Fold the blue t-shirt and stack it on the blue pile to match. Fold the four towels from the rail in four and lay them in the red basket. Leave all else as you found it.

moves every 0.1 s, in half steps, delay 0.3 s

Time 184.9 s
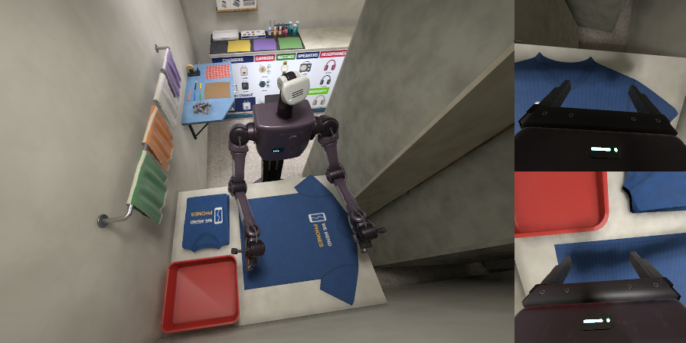C559 R480772282474597497488500599110e467737369 L635773302526597503511500401110e609737389

R491550489 L507550487
R492550491497500499466 L507548487
R492550491 L507548487
R492548491 L505546488500500500469
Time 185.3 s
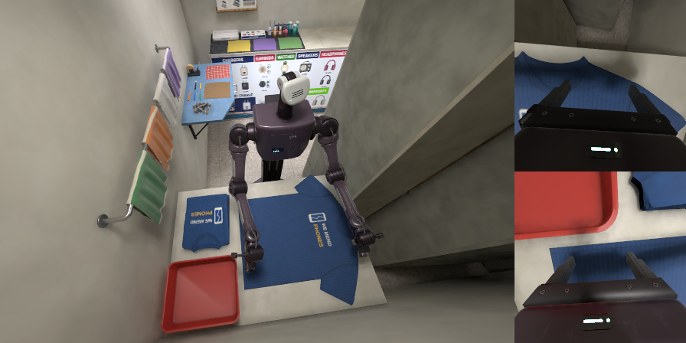C559 R478785279474597498489499599090e468737368 L637785298526597504512501401110e608736387

R494534494 L503536494
R497522499 L502522499
R499516503 L499516503497500499500
R500514504 L498514504
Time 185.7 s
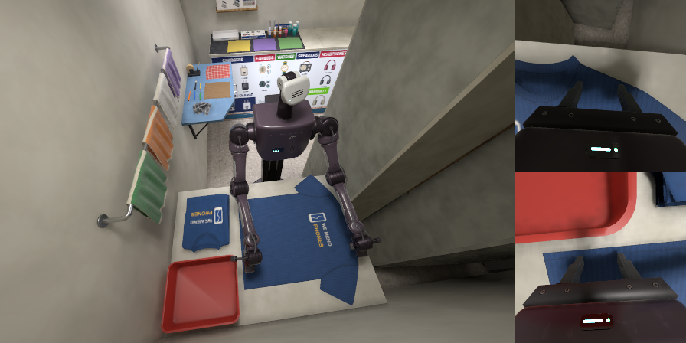C559 R477796276474597497489500599063e470735367 L638796295526597504512501401064e607734383

R499512503 L498514504
R500510500 L498508501
R501508502 L499506503
R499506503 L499506503
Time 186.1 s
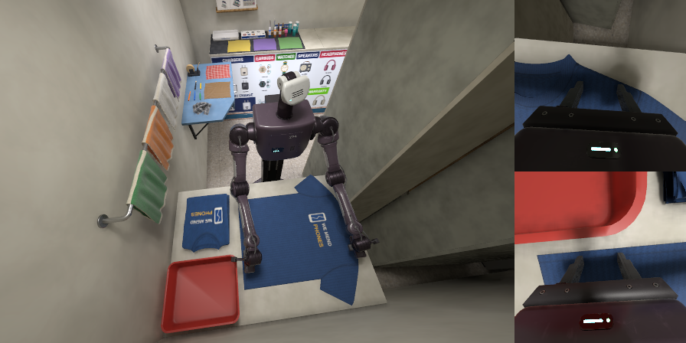C559 R476800276474597497489500599063e471735367 L638800295526597503512500401064e606733382

hold
hold
R499504503500500500493 L499504503500500500492
hold
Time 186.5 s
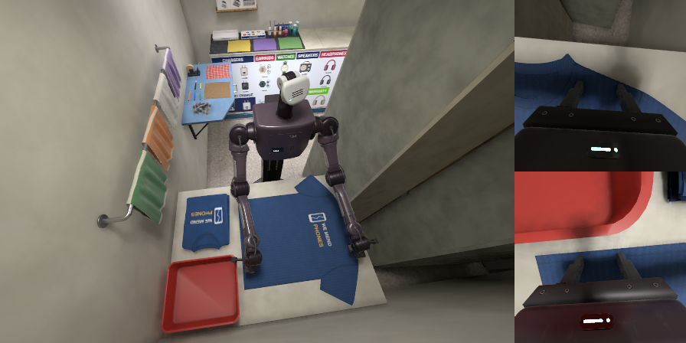C559 R477801276474597497489500599063e471735366 L638801295526597503512500401064e606733381

hold
hold
hold
hold
R499504503500500500492 L499504503500500500493
